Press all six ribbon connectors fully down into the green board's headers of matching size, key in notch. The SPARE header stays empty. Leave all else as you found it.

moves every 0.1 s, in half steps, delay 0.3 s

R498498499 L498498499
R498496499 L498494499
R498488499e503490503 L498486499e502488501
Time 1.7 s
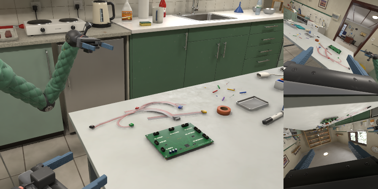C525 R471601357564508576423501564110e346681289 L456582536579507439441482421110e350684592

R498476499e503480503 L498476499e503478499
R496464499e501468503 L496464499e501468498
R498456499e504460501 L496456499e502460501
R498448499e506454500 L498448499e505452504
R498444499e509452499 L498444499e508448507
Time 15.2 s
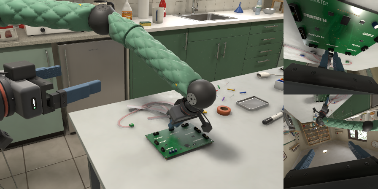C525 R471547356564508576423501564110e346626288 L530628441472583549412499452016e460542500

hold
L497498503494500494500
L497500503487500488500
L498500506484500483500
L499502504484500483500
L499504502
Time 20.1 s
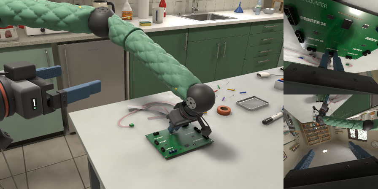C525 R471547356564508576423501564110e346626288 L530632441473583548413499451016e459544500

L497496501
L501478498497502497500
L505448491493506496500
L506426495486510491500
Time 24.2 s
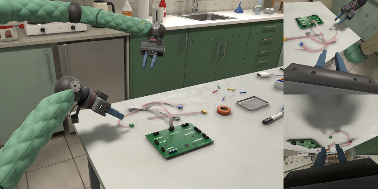C525 R481621447571562533448516584032e391624320 L508601521478561424404500528028e403551610

R500500500500500500491
R515514507e525478499
R529530515500502500500e550448493
R537538516e564426488
R533540514498500499500e566420489
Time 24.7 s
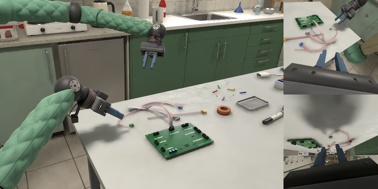C525 R482621447571562533448516584030e393622319 L508601521478561424404500528028e403551610

R524530510e556432494
R517520507500500500500e542450500
R509512505e526468504
R504506501e517480505
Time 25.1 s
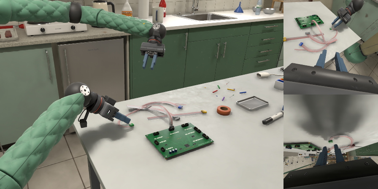C525 R489630451572562531449517584023e405607316 L508601521478561424404500528028e403551610

R500502500e511490505
hold
hold
R498496499500500500477
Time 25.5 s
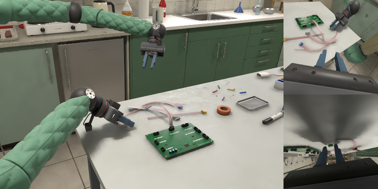C525 R491633452572562531449517584023e408603316 L508601521478561424404500528028e403551610

hold
hold
hold
R499494497
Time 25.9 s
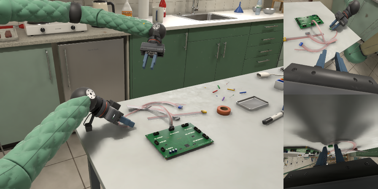C525 R491633452572562531449517584019e408602316 L508601521478561424404500528028e402551610

R499488497
R498480499
R496470499
R496464499
R498474499
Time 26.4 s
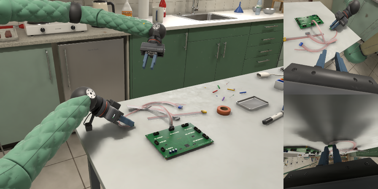C525 R492632452572562531449517584013e408602316 L508601521478561424404500528028e403551610

hold
hold
hold
R502494486494500513500
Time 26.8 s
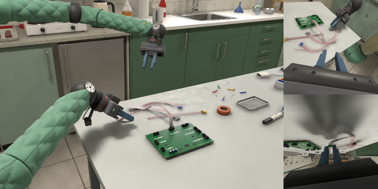C525 R491627452572562531449517584013e410600316 L508601521478561424404500528028e403551610

R504490474487502527500
R508486467485502535500e539444508
R506490468483502535500e538446512
R506490468483502535500e536452518
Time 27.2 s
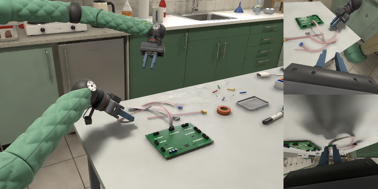C525 R492626449566570528448516584013e412596316 L508601521478561424404500528028e402551610

R505492470485504535500e533460521
R506492468485504535500e532466525
R506492468483504535500
R506494468483504535500
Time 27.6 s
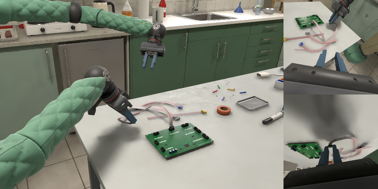C525 R494625444549585519446513583013e417588316 L508601521478561424404500528028e403551610

R506494468483504535500
R506496468483504535500
R506496466483504535500
R506496468485504535500
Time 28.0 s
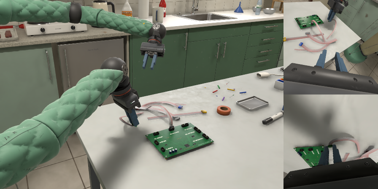C525 R496624437524597506446508584013e424579321 L508601521478561424404500528028e402551610

R506498468483504535500
R506498468484504533500
R506498468484506533500e528470544
R508500467484506533500e533452544
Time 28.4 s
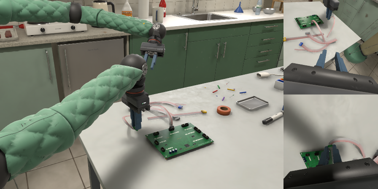C525 R497624430499600494447504584013e429575327 L508601521478561424404500528028e402551610

R511498470484506533500e537444551
R515502471483504535500e534454561
R518502474484504533500e534458571
R523502480482506532500e534462586
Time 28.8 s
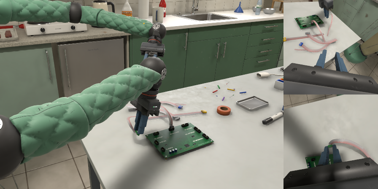C525 R499625424474595483449502586013e434566334 L508601521478562424404500528028e402551610

R528500485482506532500e535466603
R537502495485504529500e534468621
R547504504489502522500e530470635
R547502510e524476627
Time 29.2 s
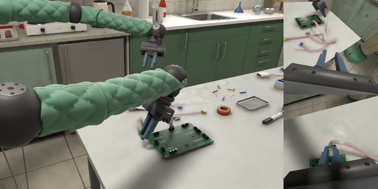C525 R505626420451583473453500588013e441557347 L508601521478562424404500528028e402551610

R538502512497500501500e515488607
R521498506
R506498502
hold
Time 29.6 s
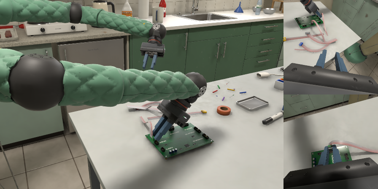C525 R514627422442576470454500589013e445550366 L508601521478561424404500528028e402550610

L497496497
hold
R496500499506500495500e504502522
R496502499512500489500e502484501 L498496499
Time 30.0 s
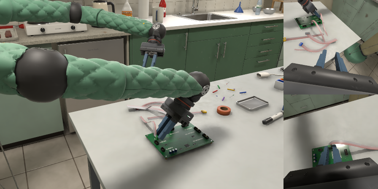C525 R516627422443576470454500589013e445549368 L508601521478562424404500528028e402550610

R499500497515500486500
R497500497514500488500
R497504497511500493500
R498506499
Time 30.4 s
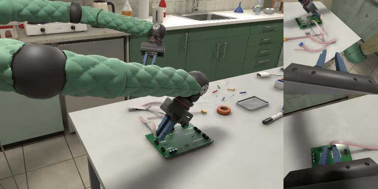C525 R516628422447580473453498588013e446546366 L508601521478561424404500528028e402550610

R498506499
R498502499
R496502499
R496502499501500498500
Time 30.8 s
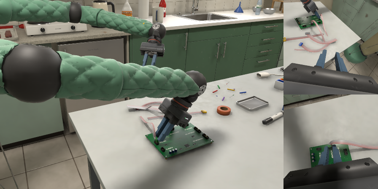C525 R516629422450584478453495588013e445545360 L508601521478561424404500528028e402550610

hold
hold
R497500497
hold
R495500494
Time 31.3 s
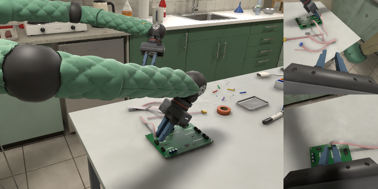C525 R516629422450584478453495588013e445545361 L508601521478561424404500528028e402550610

hold
R495500494499500497500
R495500496497500497500
R493500496495500496500
R493500496494502500500
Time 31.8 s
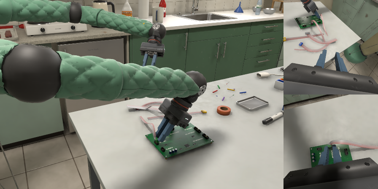C525 R516629422451584478453496588013e445545360 L508601521478561424404500528028e402550610

R496500499491502508500
R496502499487500515500
R498504499487498515500
R497504501490500512500e504524583
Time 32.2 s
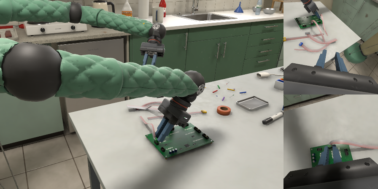C525 R515629422451584475454499589013e445544360 L508601521478561424404500528028e402550610

R498502499496500507500
R499502497e502514549
R497502497e501508538
Re502512534 L499496497
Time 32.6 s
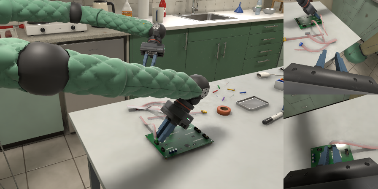C525 R516630422442576469454501589013e446547371 L508601521478561424404500528028e402550610

hold
hold
R496502499
hold
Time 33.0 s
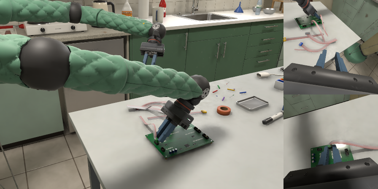C525 R516630422442575469453501588013e446545373 L508601521478561424404500528028e402550610

L496496499
R496504499
R496508499
R496510499
R496512499
R496514499
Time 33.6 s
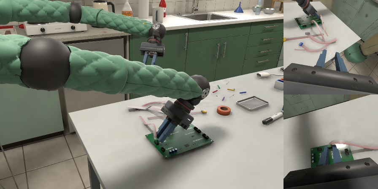C525 R516630422442575468453501588013e446545373 L507601521478561424404500528028e402551610

R496516499
R496512499
R496514499
hold
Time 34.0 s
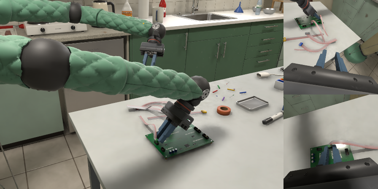C525 R516631422442575468453501588013e446547374 L507601521478561424404500528028e402551610

L501498498
R496510499
R496506499
R496504499
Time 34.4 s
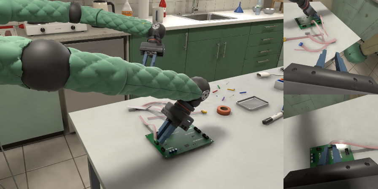C525 R516631422441574468453501588013e446547375 L507601521478561424404500528028e403551610

R496500499
hold
hold
R494496498500500500500
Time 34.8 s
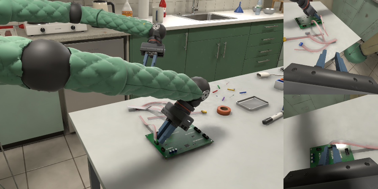C525 R516631422441575468453501588013e446546374 L508601521478561424404500528028e403551610

hold
hold
hold
R494496498500500500510
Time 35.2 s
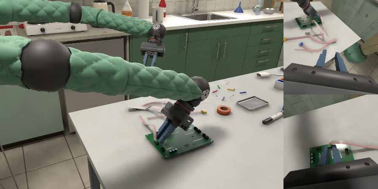C525 R516631422442575468453501588013e446546373 L508601521478561424404500528028e402551610

R494496498500500500509
hold
hold
hold
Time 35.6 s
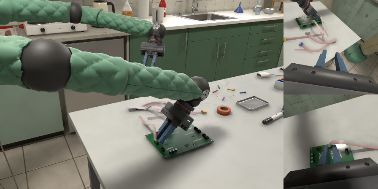C525 R516631422442575468453501588013e446546373 L508601521478561424404500528028e402551610

hold
R503488499501500498500
R513470506504496493500
R520454510508490488504
R514452509512482481500
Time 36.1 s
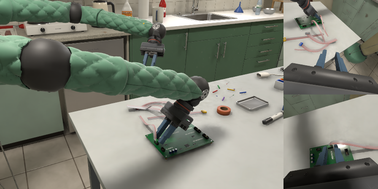C525 R515631422442575468453501588022e446545373 L508601521478561424404500528028e402551610

R507456504515476478507
R503458503518474476500
R503460505518474476503
R504460508520474477500
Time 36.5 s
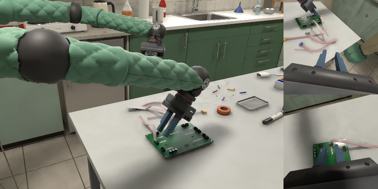C525 R519624424451581469447501585026e447539370 L508601521478561424404500528028e402551610

R506464514522474477503
R511468520523476480500
R511474524525474480503
R515480528525474480500
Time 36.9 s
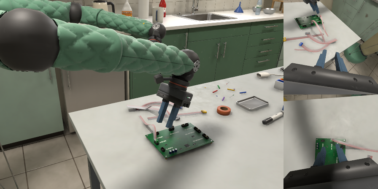C525 R520615426474593473430501572035e445526355 L508601521478561424404500528028e402551610

R516484530524476482503
R515490532526474485500
R515494532528474485500
R515498532528474485500
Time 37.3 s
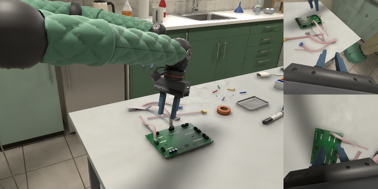C525 R523611431489598485420501560038e443524349 L508601521478561424404500528028e402551610

R515500532529474488500
R516502530529476488500
R518504531530476490500
R515508532530474490500
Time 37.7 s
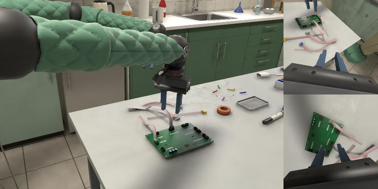C525 R527610439502600505409500541041e442529343 L508601521478561424404500528028e402551610

R516510530530474492500
R515512528529476494500
R515516528531474495500
R515518526533474495500
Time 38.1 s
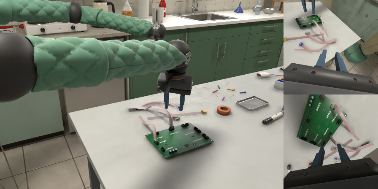C525 R531611445506597524403499526041e441536340 L508601521478561424404500528028e402551610

R513520525532474497500
R514520523530474499500
R512522523529474501500
R512522523529476503500
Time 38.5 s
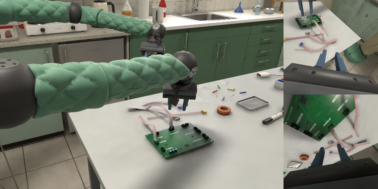C525 R535616451502588547400499505041e440552341 L508601521478561424404500528028e402551610

R507520517524482503500
R501508509515490500500
hold
hold
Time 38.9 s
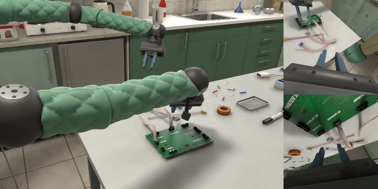C525 R538620456492578562401499488041e439562347 L508601521478561424404500528028e402551610

hold
hold
R497514516498508508497
R494532532495516515500
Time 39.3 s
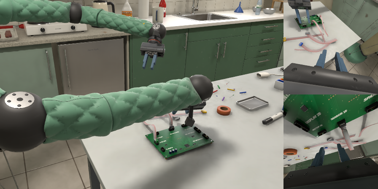C525 R538622457489574566401499484041e439566349 L508601521478562424404500528028e402551610

R490540539496520520500
R493536529497518518500
R493528523496512511500
R493518515499506504500
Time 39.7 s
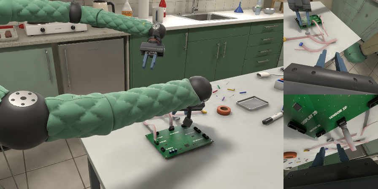C525 R538626461488575565401492491038e440568354 L508601521478561424404500528028e402551610

R494512506
R495506503
R497500501500500500500
hold
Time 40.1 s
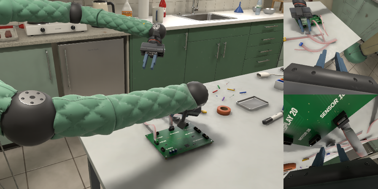C525 R537633466487575565401484499038e440570358 L508601521478561424404500528028e402551610

hold
R498498499500500500462
hold
hold
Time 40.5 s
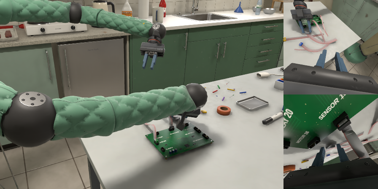C525 R537633466487575565401484499038e440571359 L508601521478561424404500528028e402551610

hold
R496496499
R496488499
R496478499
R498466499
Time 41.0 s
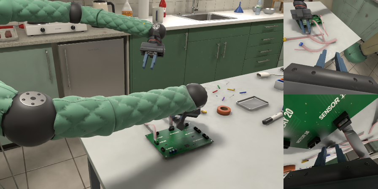C525 R537633466487575565401484499029e440571359 L508601521478561424404500528028e402551610

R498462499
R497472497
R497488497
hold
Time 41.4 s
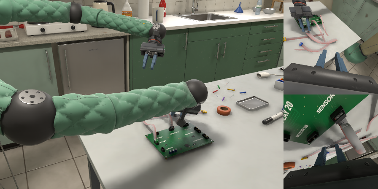C525 R537628467487575565401484499029e440568358 L508601521478561424404500528028e402551610

hold
hold
R497506497
R497518497
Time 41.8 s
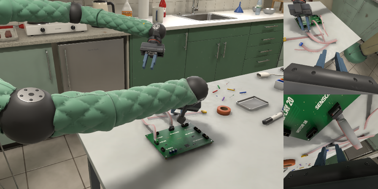C525 R537627466487575565401484499029e440568357 L508601521478561424404500528028e402551610

R496520499
R498512499500500500511
hold
hold
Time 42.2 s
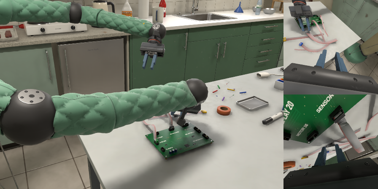C525 R537631466487575565401484499029e440569358 L508601521478561424404500528028e402551610

R496496499
hold
hold
hold
